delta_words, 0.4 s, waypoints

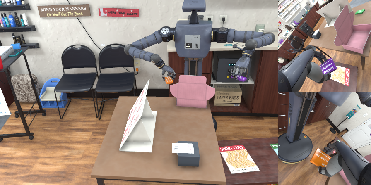R 177 932 1834, 0 100 -1, 99 0 15, 50, tips 15 15 124, 24 80 126, 6 80 125, -10 43 56, -22 41 51. L 618 792 1542, 0 100 0, 71 0 70, 40, tips 15 -19 124, 24 -74 125, 6 -74 125, -10 -43 56, -22 -41 51. Base. Camera 1828, -3 49 87, 100 6 0

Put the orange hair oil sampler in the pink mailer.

R right 68 up 20 near 111 cw 8 close 14t501515498i499493499m501492498r500500500l500500500 L left 48 down 48 away 18 cw 24 close 14t501485497i499508499m500506498r500501500l501501501 B500500500
